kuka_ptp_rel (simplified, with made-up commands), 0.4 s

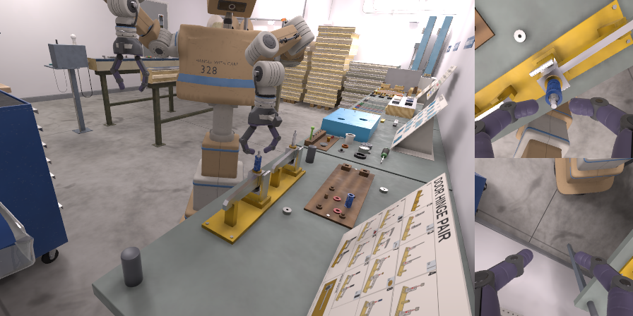R joints 142 36 -124 111 -75 37 74, 357 -292 1147, 0 0 -100, 12 99 0, 50, tips 0 -33 146, 0 33 147. L joints 107 -4 -129 52 -66 36 -95, 506 142 1001, 2 1 -100, 44 -90 0, 32, tips 0 24 130, 0 -24 131. Torso joints 564. Base. Camera 1216 63 1311, -91 2 -42, -2 100 8

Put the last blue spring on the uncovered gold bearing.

R: PTP_REL {A1 -0.04, A2 -0.08, A3 0.00, A4 -0.09, A5 0.01, A6 0.02, A7 -0.02}
L: PTP_REL {A1 2.74, A2 1.78, A3 0.80, A4 0.78, A5 -3.14, A6 1.37, A7 2.15}
